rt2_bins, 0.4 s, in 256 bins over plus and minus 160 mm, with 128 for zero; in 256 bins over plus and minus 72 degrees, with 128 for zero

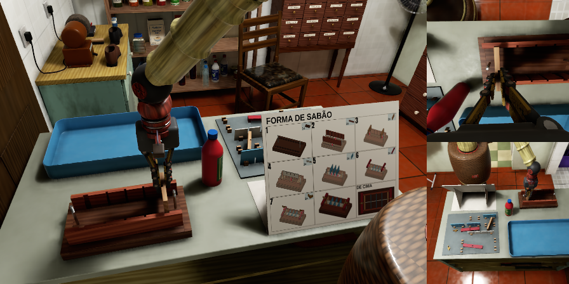R 546 365 116, 0 1 -100, 22 98 1, 10. Base. Camera -14 502 678, 71 -35 -61, -44 -90 1

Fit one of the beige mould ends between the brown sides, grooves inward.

0 128 128 106 128 128 127 254 128 128 128
